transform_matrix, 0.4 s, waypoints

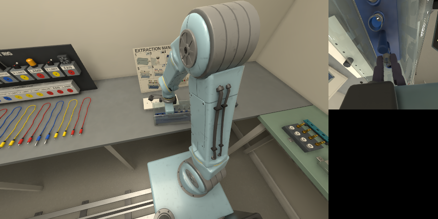R 405 39 84, 0 0 -100, -99 15 0, 15. Base. Head -15 52. Camera 13 165 608, 60 -16 -79, -26 -97 0
matrix: -0.152 -0.988 0.005 0.405 -0.988 0.152 0.004 0.039 -0.004 -0.004 -1.000 0.084; gripper: 0.015
base: 0.000 0.000 0.000
head: -0.262 0.906

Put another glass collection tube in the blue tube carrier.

matrix: -0.152 -0.988 0.005 0.405 -0.988 0.152 0.003 0.039 -0.004 -0.004 -1.000 0.086; gripper: 0.030
